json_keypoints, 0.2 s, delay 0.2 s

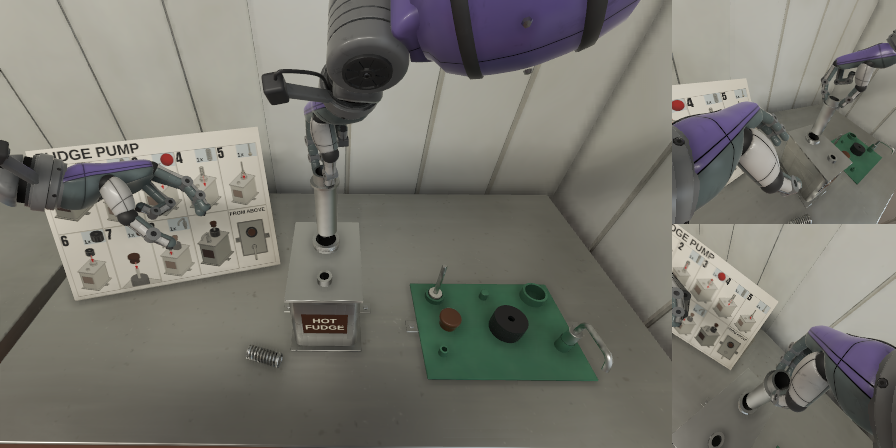R 514 -32 1150, -1 0 -100, 99 17 -1, 26, tips 14 25 124, 23 66 125, 6 66 125, -10 43 56. L 465 167 1112, -29 -67 -68, -92 40 0, 56, tips 15 -11 124, 24 -82 125, 6 -82 125, -10 -40 66. Base. Head -6 43. Camera 114 -8 1416, 73 -7 -68, -10 -100 0
{"right": {"points": [514.6, -32.3, 1270.0, 490.9, -35.8, 1150.2, 536.3, -28.1, 1149.9], "thumb": [14.4, 24.9, 124.1], "index": [23.5, 66.2, 125.4], "middle": [5.8, 65.8, 125.3], "ring": [-9.9, 42.9, 55.6]}, "left": {"points": [499.8, 247.8, 1193.9, 429.9, 182.4, 1112.1, 499.8, 152.2, 1112.0], "thumb": [14.6, -10.9, 124.3], "index": [23.5, -81.8, 125.4], "middle": [6.5, -82.1, 125.5], "ring": [-10.1, -40.0, 66.0]}, "base": [0.0, 0.0, 0.000], "head": [-0.100, 0.750]}

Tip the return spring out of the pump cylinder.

{"right": {"points": [515.4, -33.1, 1252.7, 497.8, -34.2, 1133.0, 528.9, -29.0, 1132.5], "thumb": [16.8, 46.8, 117.6], "index": [22.2, 54.4, 122.4], "middle": [5.4, 56.1, 121.4], "ring": [-9.9, 42.1, 56.1]}, "left": {"points": [499.6, 247.7, 1193.8, 429.6, 182.3, 1112.1, 499.6, 152.0, 1111.9], "thumb": [14.7, -10.7, 124.3], "index": [23.5, -81.9, 125.4], "ring": [-10.1, -40.0, 66.1]}, "base": [-0.3, -0.2, 0.000], "head": [-0.099, 0.753]}
